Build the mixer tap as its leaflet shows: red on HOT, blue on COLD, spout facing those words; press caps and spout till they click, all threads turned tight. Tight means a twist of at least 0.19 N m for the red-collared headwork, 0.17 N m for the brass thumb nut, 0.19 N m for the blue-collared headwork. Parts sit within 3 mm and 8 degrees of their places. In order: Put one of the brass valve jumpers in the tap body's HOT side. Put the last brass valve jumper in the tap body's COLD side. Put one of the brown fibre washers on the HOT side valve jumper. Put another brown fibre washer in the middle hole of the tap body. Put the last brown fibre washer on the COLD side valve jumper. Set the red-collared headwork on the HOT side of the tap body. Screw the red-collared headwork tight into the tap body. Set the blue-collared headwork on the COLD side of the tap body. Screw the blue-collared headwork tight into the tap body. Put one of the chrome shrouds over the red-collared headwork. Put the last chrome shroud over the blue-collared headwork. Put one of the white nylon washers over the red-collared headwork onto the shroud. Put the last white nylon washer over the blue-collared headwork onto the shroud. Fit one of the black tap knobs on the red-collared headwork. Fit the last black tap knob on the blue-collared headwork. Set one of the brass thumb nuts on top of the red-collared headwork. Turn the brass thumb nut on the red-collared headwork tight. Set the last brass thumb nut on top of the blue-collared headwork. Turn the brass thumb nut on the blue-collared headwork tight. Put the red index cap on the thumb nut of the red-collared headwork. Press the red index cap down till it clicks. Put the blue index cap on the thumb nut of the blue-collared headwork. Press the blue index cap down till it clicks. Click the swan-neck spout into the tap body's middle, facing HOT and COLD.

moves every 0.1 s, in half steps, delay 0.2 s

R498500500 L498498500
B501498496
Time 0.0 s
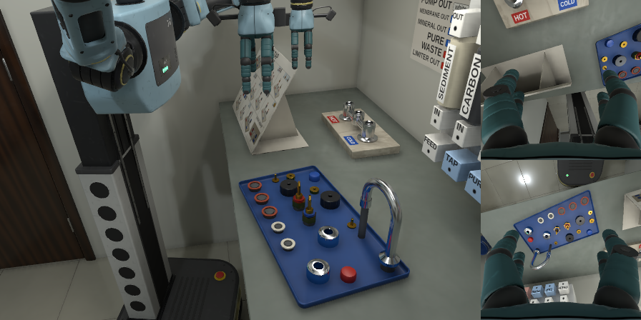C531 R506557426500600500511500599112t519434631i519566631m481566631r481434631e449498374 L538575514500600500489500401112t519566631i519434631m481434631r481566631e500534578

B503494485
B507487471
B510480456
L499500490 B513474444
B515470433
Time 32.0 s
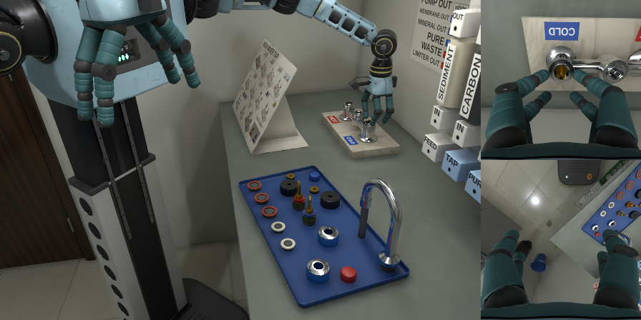C531 R469536353500600500561500580112t519434631i519566631m481566631r481434631e394477337 L595622506500600500487500599032t519524631i519476631m481477631r481522631e528531524

L471474486500514500500
L438466468500530500500
L398472447500548500500
L366486430500564500500
L346498420500572500500
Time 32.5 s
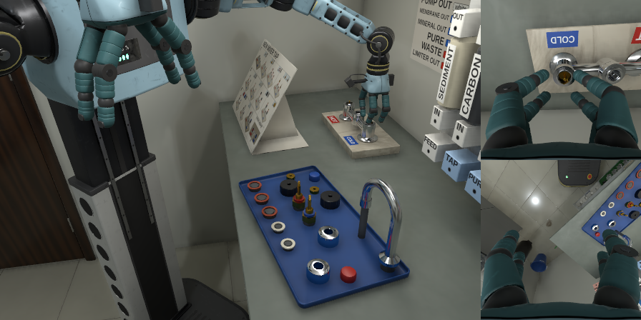C531 R469536353500600500561500580112t519434631i519566631m481566631r481434631e394477337 L590619504500600500497500600032t519524631i519476631m481476631r481523631e526529527

L339506416499576502500
L335512415499576502500
L335516415499576502500
L335518415499576502500
L335520415499574502500
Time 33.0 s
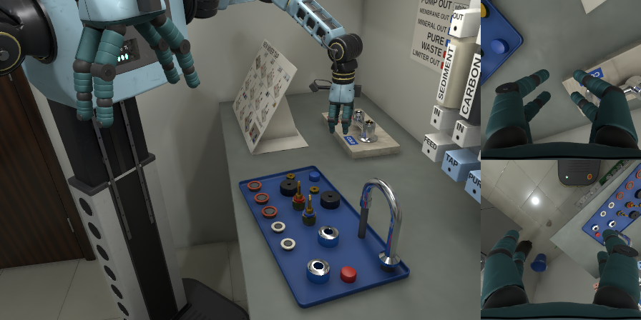C531 R469536353500600500561500580112t519434631i519566631m481566631r481434631e394477337 L561620488501600501543499590032t519524631i519476631m481476631r481523631e517525536

L335524415497574503500
L337526415497570503500
L339528416497568503500
L341532416499562502500e558558441
L348534420499556502500e564570420
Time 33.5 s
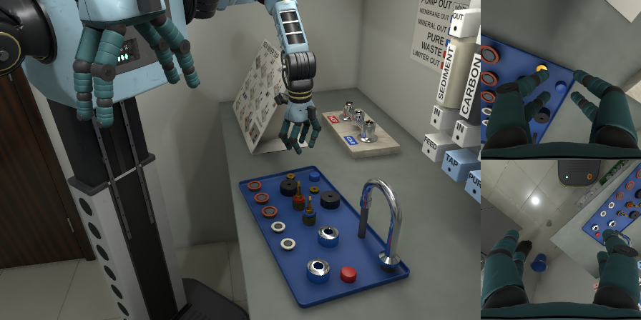C531 R469536353500600500561500580112t519434631i519566631m481566631r481434631e394477337 L530624472501600500581499559032t519524631i519476631m481476631r481523631e518526535

L364536429499544502500
L389538444499530502500
L419534461498518501500
L454522479498508499500
hold
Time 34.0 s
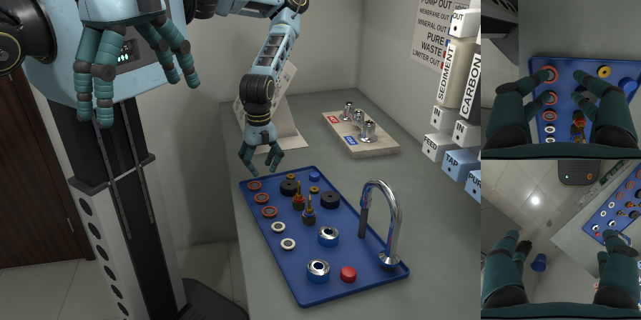C531 R469536352500600500561500580112t519434631i519566631m481566631r481434631e394477337 L503632457500600500595500530032t519524631i519476631m481476631r481523631e529539521

hold
hold
hold
L498500499
L498510499
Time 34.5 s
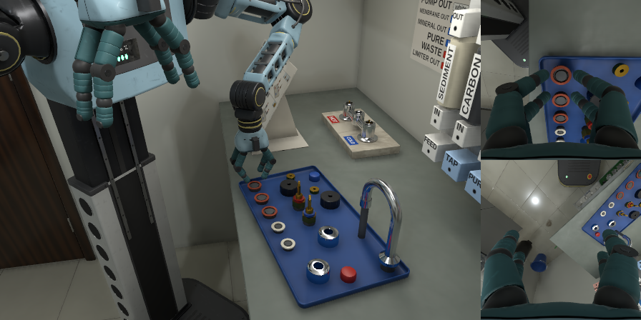C531 R469536353500600500561500580112t519434631i519566631m481566631r481434631e394477337 L499634455501600500596500528032t519524631i519476631m481476631r481523631e531544516

L498528499501502502500
L499540502
L499542502
L499534502
L498528501
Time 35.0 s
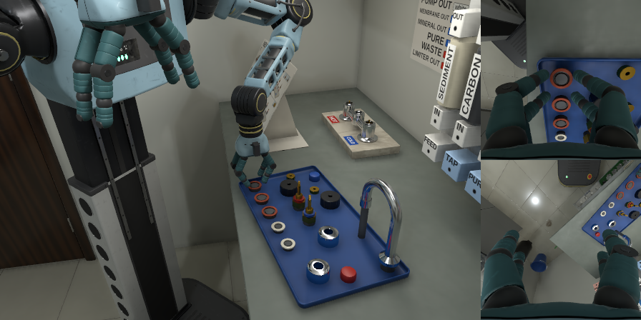C531 R469536353500600500561500580112t519434631i519566631m481566631r481434631e394477337 L499638455500600500596500527032t519524631i519476631m481476631r481523631e531545515

L498518501
L498510499
hold
hold
hold
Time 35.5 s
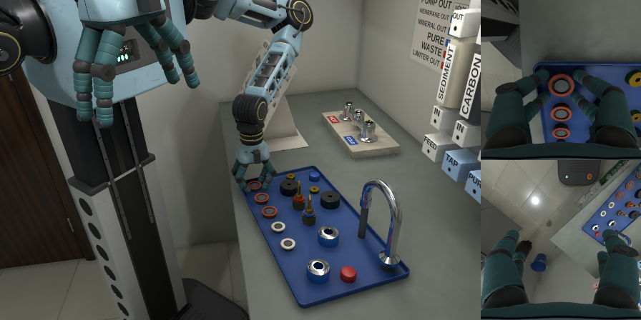C531 R469536353500600500561500580112t519434631i519566631m481566631r481434631e394477337 L499642455499600500596501527032t519524631i519476631m481476631r481523631e531548513

hold
hold
L499500502
hold
hold
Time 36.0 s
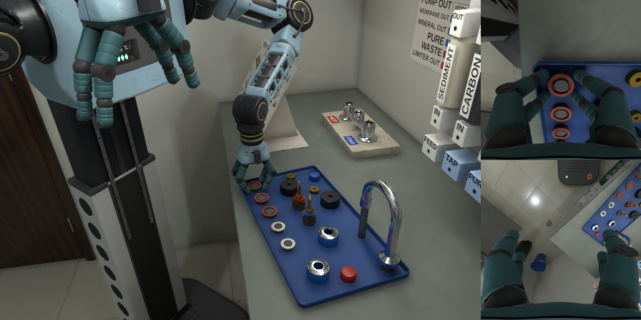C531 R469536353500600500561500580112t519434631i519566631m481566631r481434631e394477337 L499642455499600500596501527032t519524631i519476631m481476631r481523631e531548513

Lt500489500i500511500m500511500r500490500
L498500501t500497500i500505499m500504500r500496500
Lt500497500i500504500m500503500
Lt500499500i500501500
Lt500495499i500506499m500506499r500495499
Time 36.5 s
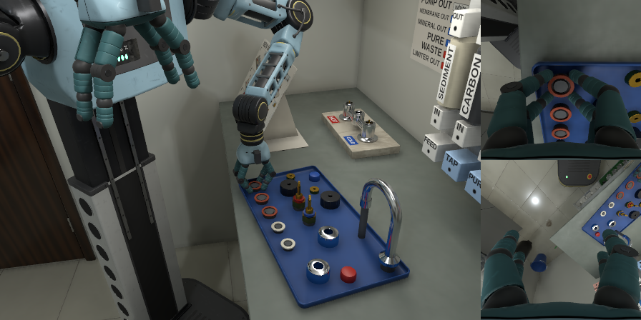C531 R469536353500600500561500580112t519434631i519566631m481566631r481434631e394477337 L500643455499600500596501527021t519519631i519482631m481481631r481519631e531548513

Lt500492498i500511497m500511497r500490497
L501488502t500495498i500507497m500507498r500493498
L506470502500498500500i500506498
L529452506500490500500t500497499
L565442512500478500500
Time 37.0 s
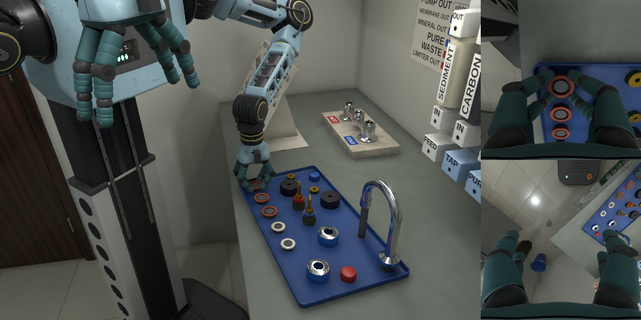C531 R469536353500600500561500580112t519434631i519566631m481566631r481434631e394477337 L500642456499600500596501527016t519517630i519484631m481484631r481517630e531548513

L604440523500466500500
L632444534500456500500t500496499i500507498m500506498r500493498
L647452547500450500500t500495498i500508497m500507497
L652458559501446498500i500509497m500508497r500492497
L649462570501442498500
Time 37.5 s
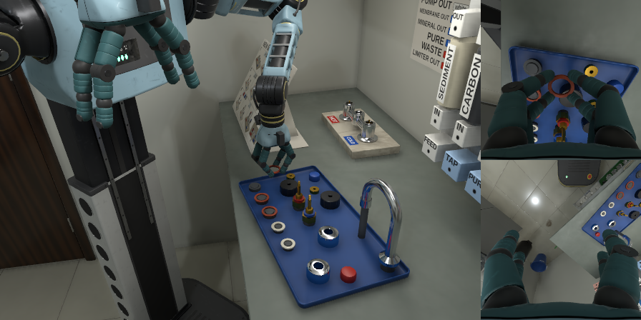C531 R469536353500600500561500580112t519434631i519566631m481566631r481434631e394477337 L516631459499600500590501544017t519517630i519484631m481483631r481517630e528538522

L646466580501442498500
L639468590501440498500
L634472599501440498500
L628474608501440498500
L621476617501440498500
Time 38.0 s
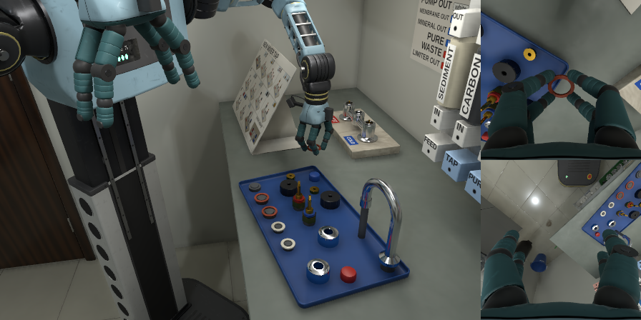C531 R469536353500600500561500580112t519434631i519566631m481566631r481434631e394477337 L545625474499600500566501575016t519516630i519484631m481484630r481517630e521528532

L613478625501442498500
L604480633501442498500
L594482640501444498500
L584484646501446498500
L574488651501448498500
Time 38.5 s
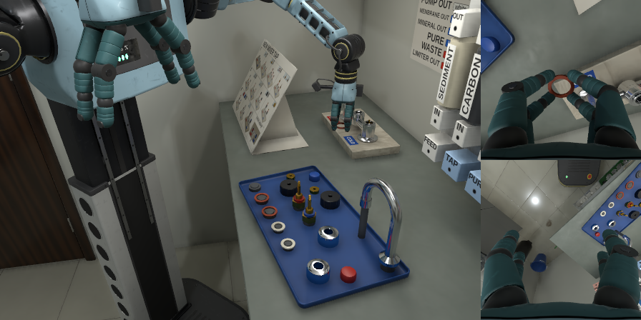C531 R469536353500600500561500580112t519434631i519566631m481566631r481434631e394477337 L568621497499600499532501595016t519516630i519484631m481484630r481517630e517524536

L563492656502452499500
L552494658502456499500
L540498654502462499500
L529504641502472499500
L517512617
